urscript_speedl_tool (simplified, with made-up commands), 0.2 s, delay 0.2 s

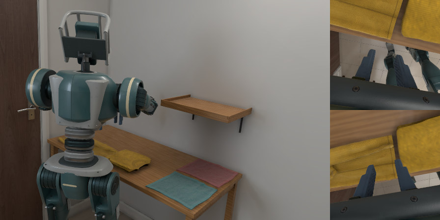R -262 535 1710, -1 100 -1, 79 0 -62, 37. L -363 538 1587, -1 100 0, 78 1 -62, 36. Base. Camera 754, 2 24 97, 100 -8 0

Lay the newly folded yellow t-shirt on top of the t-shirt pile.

right: speedl(in_tool([-0.002, 0.001, 0.063, 0.00, 0.00, 0.00]), a=5)
right: rq_move(170)
left: speedl(in_tool([0.000, 0.002, 0.064, 0.00, 0.00, 0.00]), a=5)
left: rq_move(171)
set_base([0.000, 0.000, 0.00])
